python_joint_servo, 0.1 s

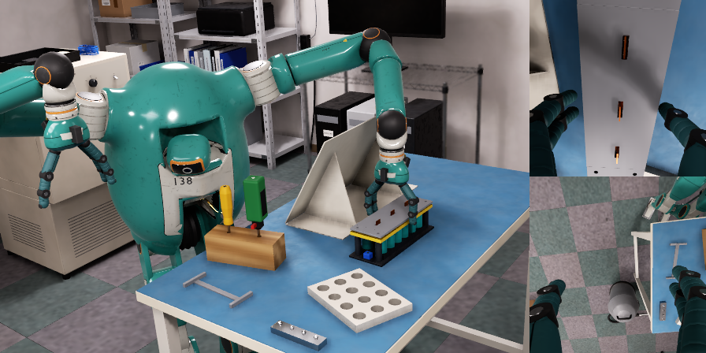R joints 92 88 -52 107 -70 108 113, 400 -333 333, 0 0 -100, -39 92 0, 126, tips 0 -75 145, 12 74 146, -12 74 147. L joints 100 93 -111 109 -81 60 54, 397 413 81, -1 -1 -100, 92 40 -2, 100, tips 0 59 145, 12 -58 147, -12 -58 147. Torso joints 472. Base. Camera 1691 -478 793, -86 37 -35, 42 90 -8
right.servo_j([1.606, 1.538, -0.904, 1.869, -1.220, 1.884, 1.973])
right.gripper.move(0.126)
right.move_thumb(0.000, -0.075, 0.145)
right.move_index(0.012, 0.074, 0.146)
right.move_middle(-0.012, 0.074, 0.147)
left.servo_j([1.739, 1.620, -1.933, 1.901, -1.420, 1.052, 0.948])
left.gripper.move(0.100)
left.move_thumb(0.000, 0.059, 0.145)
left.move_index(0.012, -0.058, 0.147)
left.move_middle(-0.012, -0.058, 0.147)
torso.move(0.472)
base.move(0.000, 0.000, 0.000)

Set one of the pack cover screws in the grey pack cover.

right.move_thumb(0.000, -0.076, 0.145)
left.servo_j([1.748, 1.629, -1.926, 1.906, -1.415, 1.068, 0.946])
